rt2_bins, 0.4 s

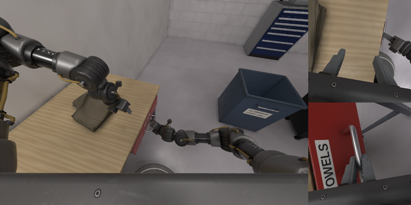R 483 19 692, 62 50 -61, -22 -64 -74, 12. L 444 165 944, 25 -11 -96, -40 -91 0, 60. Base. Head 0 52. Camera 125 0 1416, 62 0 -79, 0 -100 0

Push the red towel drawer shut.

0 130 133 128 128 128 128 237 128 128 128 128 128 128 115 128 128 128 128 128
